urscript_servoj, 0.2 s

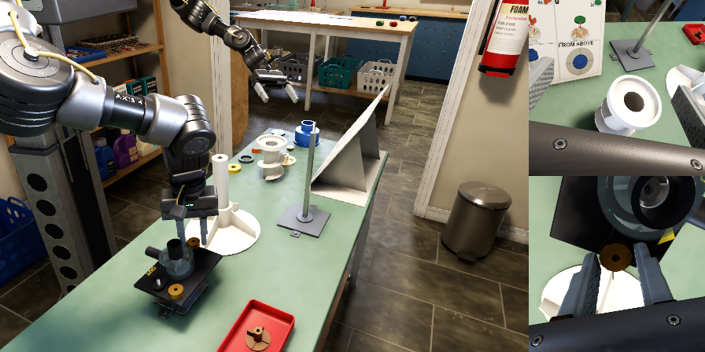R joints 46 43 -79 87 -66 -30 16, 426 -324 846, 0 0 -100, -95 -32 0, 33. L joints 23 50 -48 90 -23 11 -128, 549 246 985, 53 -74 -41, -76 -63 17, 110. Torso joints 939. Base. Camera 649 -891 1356, -11 86 -51, 99 14 2
servoj([0.7959, 0.7426, -1.3833, 1.5259, -1.1524, -0.5249, 0.2877]) # right
rq_move(180) # right
servoj([0.4033, 0.8694, -0.8373, 1.5660, -0.3999, 0.1943, -2.2369]) # left
rq_move(0) # left
set_torso([0.939])
set_base([0.000, 0.000, 0.0000])

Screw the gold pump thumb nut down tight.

servoj([0.8294, 0.7504, -1.4509, 1.5375, -1.1179, -0.5046, -0.0833]) # right
rq_move(187) # right
set_base([0.000, 0.000, -0.0002])
